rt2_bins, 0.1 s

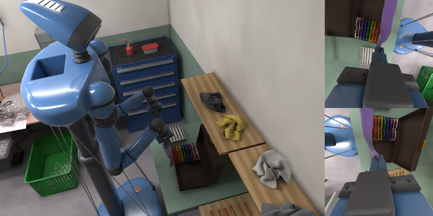R 363 -107 346, 25 24 -94, 95 11 28, 5. L 359 98 328, 17 -34 -93, -98 5 -19, 2. Base. Camera 201 -1064 1463, 12 75 -66, 97 -24 -9

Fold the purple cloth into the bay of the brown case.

0 125 128 125 130 131 123 254 127 129 130 132 125 130 254 128 128 128
